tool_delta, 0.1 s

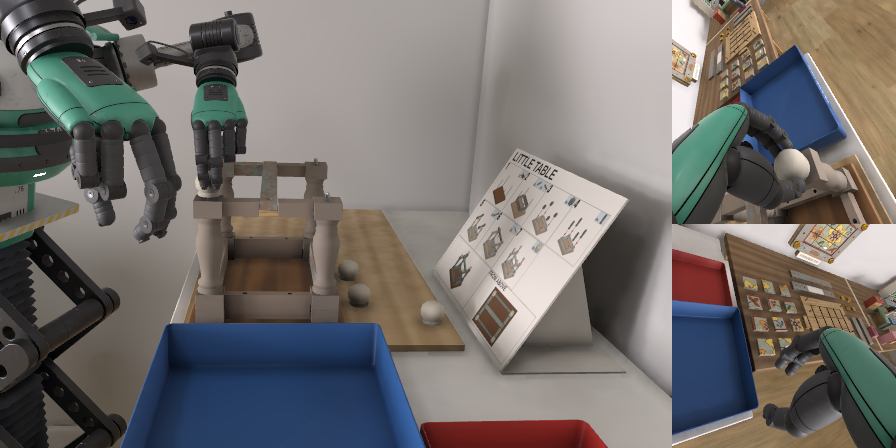R -171 152 532, 1 100 0, 83 -1 -56, 42, tips 16 19 124, 24 75 126, 7 75 126, -10 40 66, -21 39 60. L -179 201 935, 1 100 0, -19 0 98, 32, tips 17 -20 125, 21 -68 125, 3 -67 126, -10 -40 66, -22 -39 60. Base. Camera 459, 1 27 96, 100 -4 0

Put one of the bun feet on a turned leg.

R500500501500500500501t500500500i500500500m500500500r500500500l500500500 L500500502500500500485t499490498i500505499m501502499r500500501l501500500 B500500500
